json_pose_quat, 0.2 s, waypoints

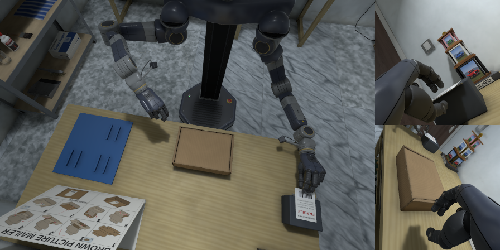R 474 -205 955, 19 12 -97, 55 81 21, 30, tips 15 24 124, 24 69 125, 6 70 125, -10 41 66, -21 39 60. L 663 429 878, 88 -1 -47, -47 0 -88, 24, tips 15 -28 124, 24 -66 125, 6 -66 125, -10 -40 66, -22 -39 59. Base. Camera 795 -12 1668, -38 -9 -92, -18 98 -2
{"right": {"position": [0.474, -0.205, 0.955], "rotation": [0.073, 0.294, 0.949, 0.088], "gripper": 0.030, "thumb": [0.015, 0.024, 0.124], "index": [0.024, 0.069, 0.125], "middle": [0.006, 0.070, 0.125], "ring": [-0.010, 0.041, 0.066], "little": [-0.021, 0.039, 0.060]}, "left": {"position": [0.663, 0.429, 0.878], "rotation": [0.361, -0.604, 0.609, -0.366], "gripper": 0.024, "thumb": [0.015, -0.028, 0.124], "index": [0.024, -0.066, 0.125], "middle": [0.006, -0.066, 0.125], "ring": [-0.010, -0.040, 0.066], "little": [-0.022, -0.039, 0.059]}, "base": [0.000, 0.000, 0.000]}

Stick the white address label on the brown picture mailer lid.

{"right": {"index": [0.024, 0.070, 0.126]}, "left": {"position": [0.675, 0.429, 0.880], "rotation": [0.363, -0.605, 0.607, -0.366], "thumb": [0.015, -0.027, 0.125], "little": [-0.021, -0.039, 0.059]}}
